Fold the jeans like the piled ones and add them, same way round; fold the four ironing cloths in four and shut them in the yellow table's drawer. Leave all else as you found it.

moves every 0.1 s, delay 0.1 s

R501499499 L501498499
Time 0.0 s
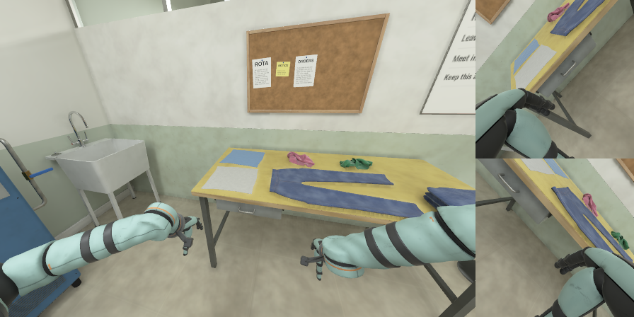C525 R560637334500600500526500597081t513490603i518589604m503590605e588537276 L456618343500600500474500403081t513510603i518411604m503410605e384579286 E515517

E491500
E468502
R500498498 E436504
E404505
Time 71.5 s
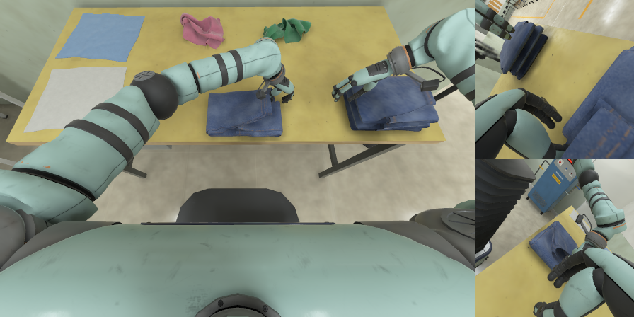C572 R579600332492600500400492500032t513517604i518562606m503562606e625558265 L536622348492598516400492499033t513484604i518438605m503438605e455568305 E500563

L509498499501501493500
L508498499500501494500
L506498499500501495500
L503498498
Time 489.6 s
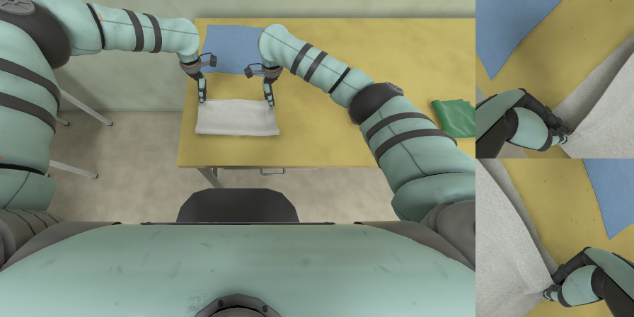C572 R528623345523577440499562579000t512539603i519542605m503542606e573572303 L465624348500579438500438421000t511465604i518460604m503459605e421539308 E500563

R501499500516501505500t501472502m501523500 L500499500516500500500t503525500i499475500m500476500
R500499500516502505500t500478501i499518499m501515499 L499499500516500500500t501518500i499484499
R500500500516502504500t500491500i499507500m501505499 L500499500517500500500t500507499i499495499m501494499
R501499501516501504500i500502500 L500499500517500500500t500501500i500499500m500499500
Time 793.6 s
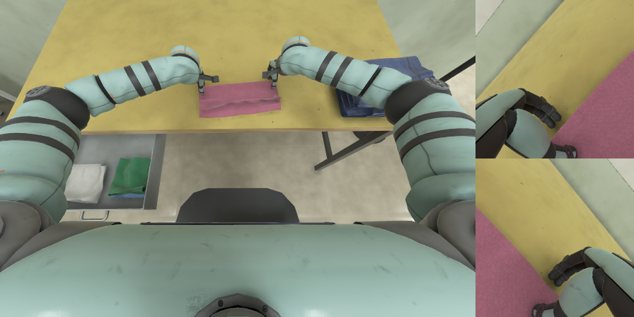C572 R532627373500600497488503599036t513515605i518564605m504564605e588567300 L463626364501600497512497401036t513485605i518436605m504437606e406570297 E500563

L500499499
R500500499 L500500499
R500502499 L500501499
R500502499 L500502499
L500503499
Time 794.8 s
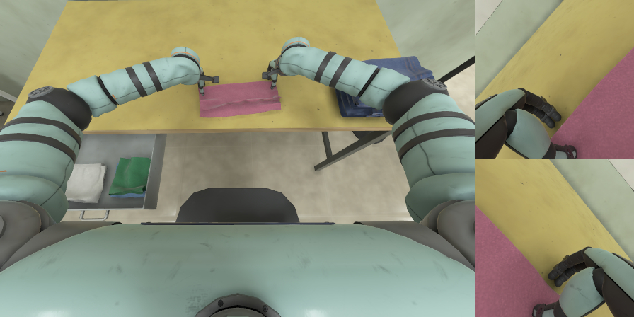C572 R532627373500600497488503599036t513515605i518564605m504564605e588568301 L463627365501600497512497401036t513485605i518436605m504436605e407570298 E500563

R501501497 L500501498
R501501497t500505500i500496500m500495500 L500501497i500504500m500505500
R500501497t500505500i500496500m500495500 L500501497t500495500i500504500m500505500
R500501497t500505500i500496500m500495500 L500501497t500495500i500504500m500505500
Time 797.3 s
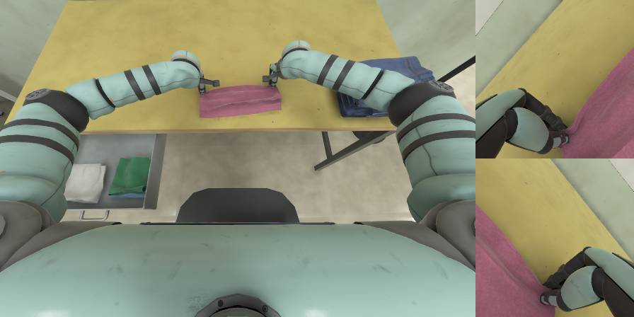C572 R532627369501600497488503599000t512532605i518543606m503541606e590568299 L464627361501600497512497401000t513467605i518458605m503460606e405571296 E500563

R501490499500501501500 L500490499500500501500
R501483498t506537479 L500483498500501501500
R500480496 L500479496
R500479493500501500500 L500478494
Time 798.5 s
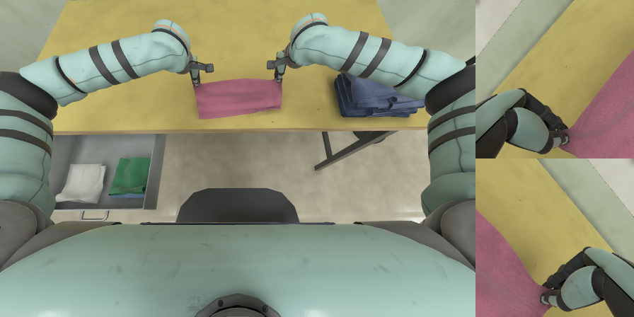C572 R532605356500600494493506600000t512532605i518543606m503541606e599557298 L464605351500600493507493400000t513467604i518458605m503460606e399560296 E500563

R500481481497502500500 L500481484498501500500
R500481480497502500500 L500481484498501500500
R500482480498502500500 L500482485498502500500
R500483481498502500500 L500483484497502500500
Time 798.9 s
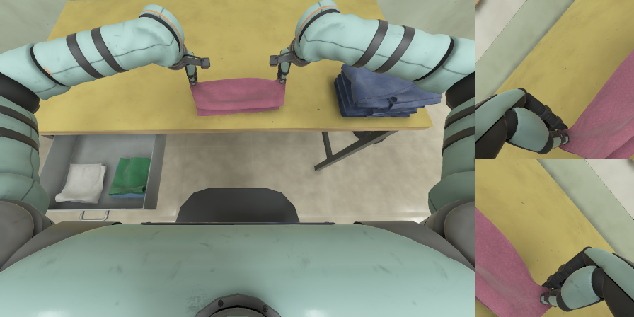C572 R532597347500600490496510599000t512532605i518543606m503541606e602551296 L464597345500600491504491400000t513467604i518458605m503460606e396554295 E500563

R500484481 L500484485498502500500
R500485482498501499500 L500485485498502500500
R500487483497502499500 L500486485498501500500
R499487483 L500487487498501500500
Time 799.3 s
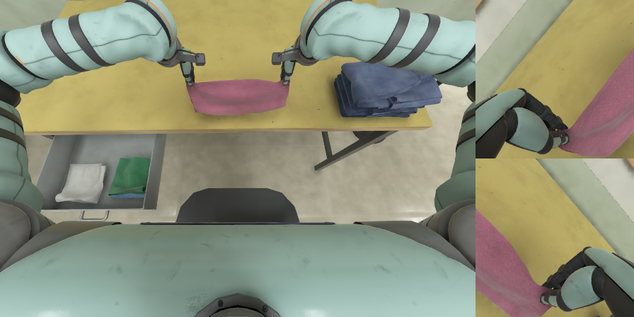C572 R533591340500599488498512599000t512532605i518543606m503541606e604545296 L464591338500599488502488401000t513467604i518458605m503460606e394549295 E500563

R500489484498501500500 L500489488498501500500
R500492488 L500492490499501500500
R500496494 L500496495
hold
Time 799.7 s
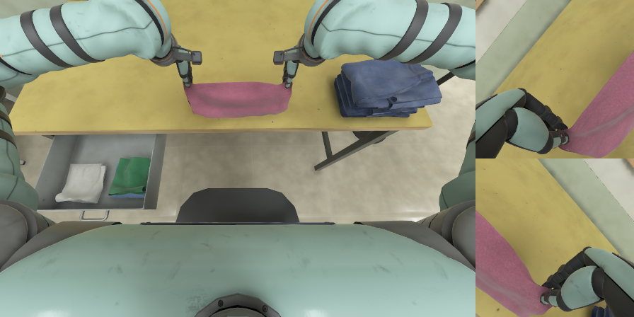C572 R532587334500599486500514599000t512532605i518543606m503541606e605541295 L464587334500599486500486401000t513467604i518458605m503460606e392545294 E500563

hold
hold
hold
hold
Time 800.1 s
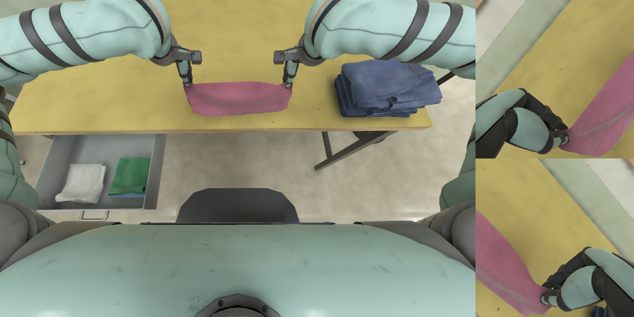C572 R532587334500599486500514599000t512532605i518543606m503541606e605541295 L464587334500599486500486401000t513467604i518458605m503460606e392545294 E500563

hold
hold
hold
hold
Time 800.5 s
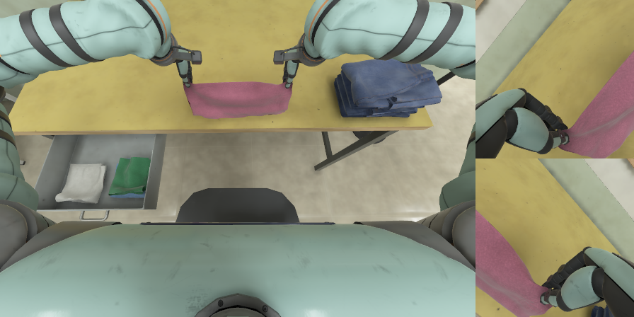C572 R532587334500599486500514599000t512532605i518543606m503541606e605541295 L464587334500599486500486401000t513467604i518458605m503460606e392545294 E500563

hold
hold
hold
hold
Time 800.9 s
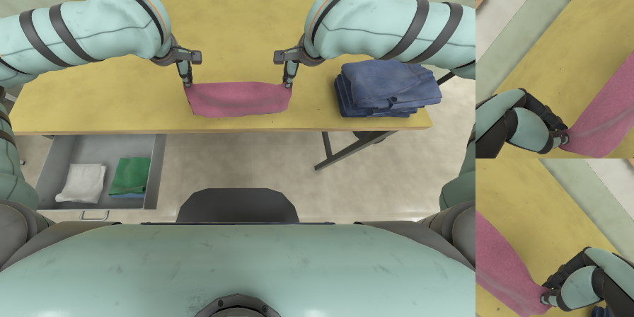C572 R532587334500599486500514599000t512532605i518543606m503541606e605541295 L464587334500599486500486401000t513467604i518458605m503460606e392545294 E500563

hold
hold
hold
hold
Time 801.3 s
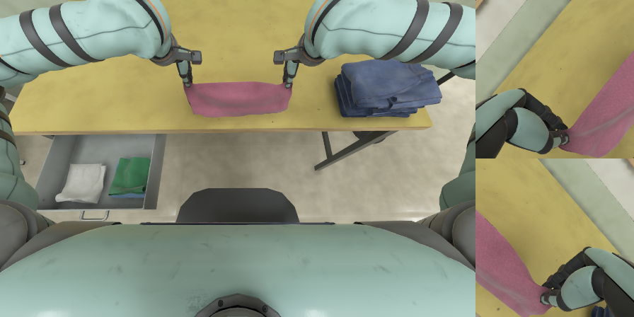C572 R532587334500599486500514599000t512532605i518543606m503541606e605541295 L464587334500599486500486401000t513467604i518458605m503460606e392545294 E500563

R500498507503501500500 L500498507503500500500
R500498516507501500500 L500498515506500500500
R500499519508500500500 L500499519507500500500
R500499519507500500500 L500499520508500500500
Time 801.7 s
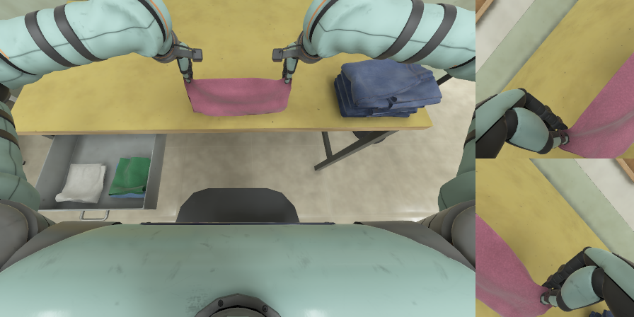C572 R532587339500600492500508600000t512532605i518543606m503541606e604542296 L464587339500600492500492400000t513467604i518458605m503460606e393546294 E500563

R500498519508500500500 L500498520508500500500
R500498520508500500500 L500498519508500500500
R500498520508500500500 L500499520508500500500
R500499521508500500500 L500499521508500500500
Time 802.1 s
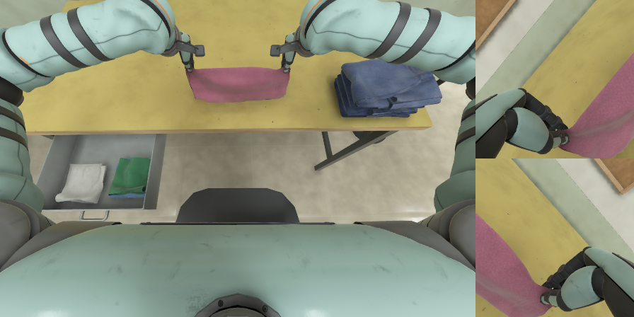C572 R532587349500600503500497600000t512532605i518543606m503541606e603545296 L464587349499600503500503400000t513467604i518458605m503460606e394549295 E500563

R500499522507500500500 L500498522508500500500
R500499522507500500500 L500499522507500500500
R500499522507500500500 L500500522506500500500
R500500523506500500500 L500500523506500500500
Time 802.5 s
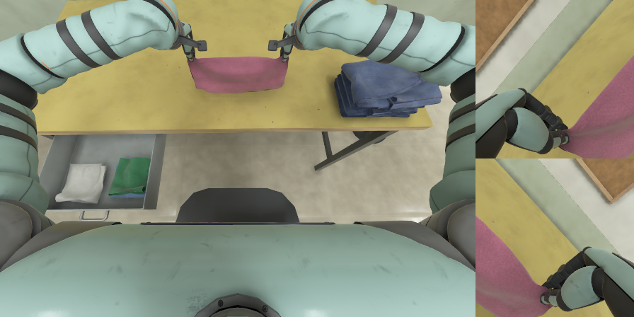C572 R532587360500599513500487599000t511532605i518543606m503541606e601548298 L464587359499599513500513401000t513467604i518458605m503460606e397553296 E500563

R500501523505500500500 L500500523506500500500
R500501523505500500500 L500501523505500500500
R500502524506500501500 L500502524506500500500
R500503523507500501500 L501503522507500499500
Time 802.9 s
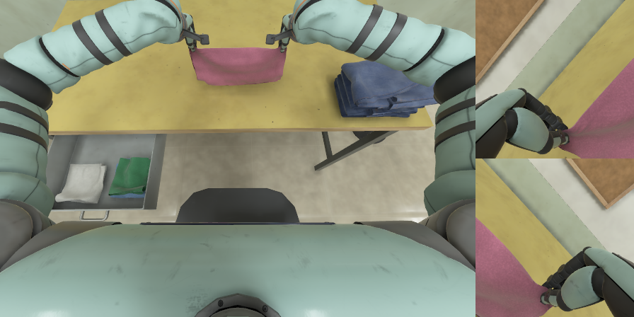C572 R532588371500598521500479598000t511532605i518543606m503541606e597551299 L464588371499598521500521402000t513467604i518458605m503460606e400555298 E500563

R500505517509500500500 L500505517508500499500
R500507512510500500500 L500508512510500500500
R500511506511500500500 L500511506511500500500
R500514500511500500500 L500513500511500500500
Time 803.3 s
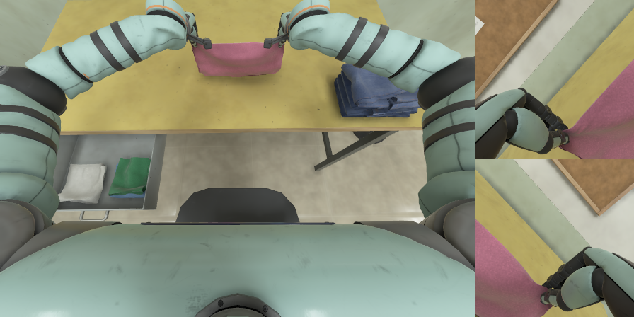C572 R532592379500594533500467594000t511532605i518543606m503541606e595556300 L464592378499594533500533406000t513467604i518458605m503461606e403559298 E500563

R500516492509500500500e503515494 L500515492509500500500
R500516485507500500500 L500516485507500500500
R500512479505500500500 L500513479505500500500
R500510475504500500500 L500510476504500500500e492510490
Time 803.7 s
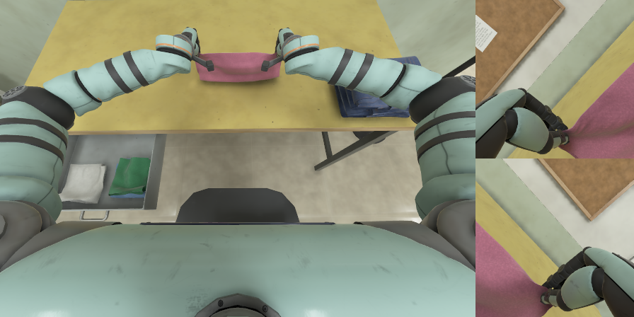C572 R532599375500590545500455590000t511532605i518543606m503541606e597563297 L464599375499590545500545410000t513467605i518458605m503461606e401567295 E500563

R500509475503500500500 L500510475503500500500
R500510475502500500500 L500510475502500500500
R500510475 L500509475
R500509476501500500500e506509492 L500509476502500500500
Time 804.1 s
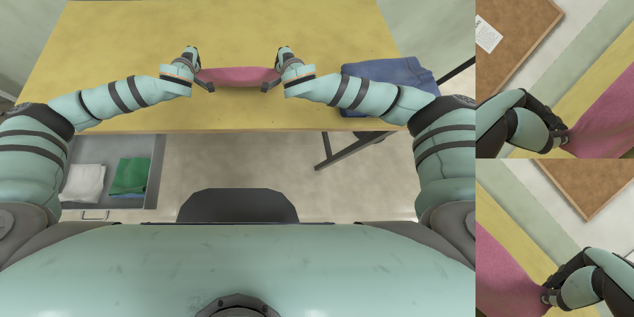C572 R532604365499588548500452588000t511532605i518543606m503541606e600569292 L464604365500588548500548412000t513467605i518458605m503461606e397572290 E500563

R500509476502500500500e505509492 L500510476502500500500
R500511477502500500500e504511491 L500511477502500500500
R500511478502500500500 L500511477
R500511478502500500500 L500512478501500500500e497509490
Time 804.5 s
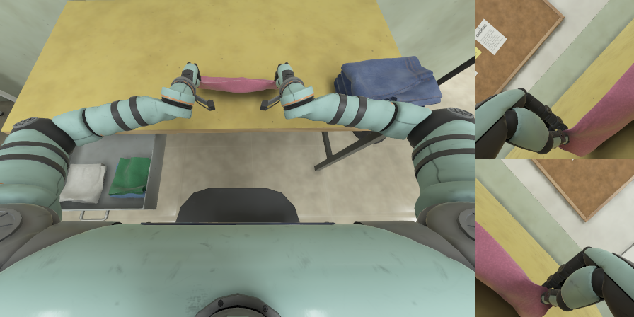C572 R532609355499586551500449586000t511532605i518543606m503541606e603573288 L464609354500586551500551414000t513467605i518458605m503461606e394578285 E500563

R500512478502500500500 L500512479502500501500e497508491
R500512479 L500512480502500500500
R500513481501500500500 L500513481502500500500
R500513482502500500500 L500513481
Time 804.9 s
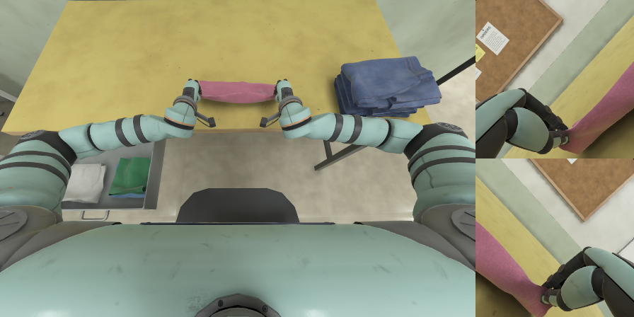C572 R532615346499585553500447585000t511532605i518543606m503541606e604579283 L464615346500585553500553415000t513467605i518458605m503461606e393583280 E500563

R499513482 L500513482501500500500
R499513483e500508493 L500513483
R500514484e500507494 L500513484
R500512486 L500512486
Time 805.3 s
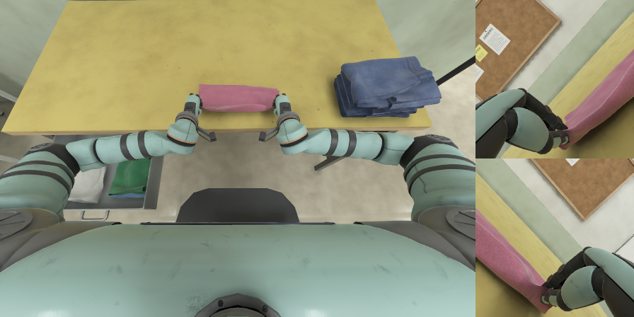C572 R532621339499584554500446584000t511532605i518543606m503541606e605584279 L464621338499584554500554416000t513467605i518458605m503461606e392588275 E500563

R500507492 L500507492
hold
hold
hold
hold
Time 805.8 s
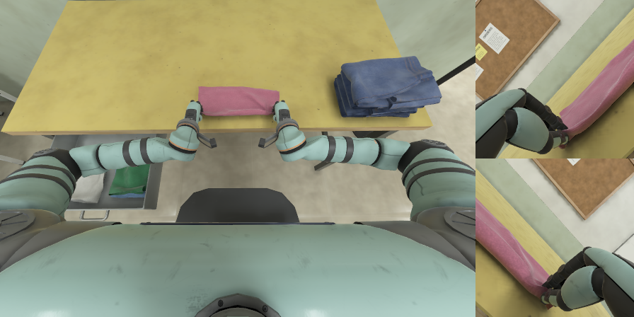C572 R532624336499584554500446584000t511532605i518543606m503541606e605586277 L464624335500584554500554416000t513467605i518458605m503461606e392590272 E500563

Rt506536480m502486492 Lt505466481i498521488
R500498499t504525488i498486493m501494495 L500498499t503476488i499513493m501504496
Rt502504497i500504499m500508498 Lt501497497i500494500m500490499
Rt501487499i499516500m501515499 Lt500513500i501483500m500483500
Rt501484500i499518500m500519500 Lt501516500i502482500m501479500
Rt501482500i498517499m500515500 Lt500518501i501484500m501485500
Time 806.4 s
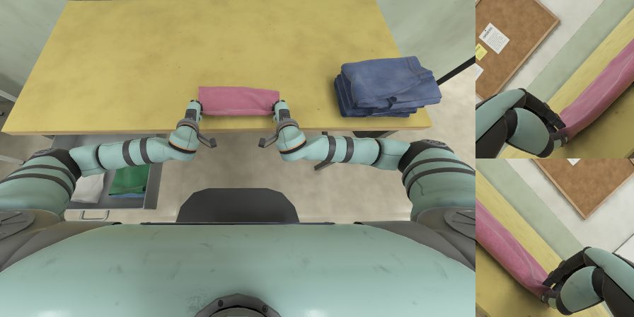C572 R532624336499584554500446584009t512529604i518550605m503551605e605586277 L464624335500584554500554416009t513471604i517449605m503449605e392590272 E500563

Rt500492500i500507499m500507500 L500498499t500508500i500493500m501493500
Rt500498500i500502500 Lm500499500
Rm500499500 Li500501500
R500498499
R500497499i500499500 L500498500
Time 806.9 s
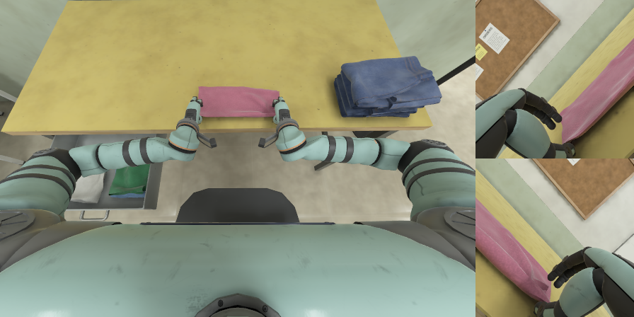C572 R532624336499584554500446584031t513518604i518562605m503561605e605586277 L464624335500584554500554416031t513483604i518439605m504439605e392590272 E500563

R500497500 L500497500
hold
R500498499 L500497499
R500497499
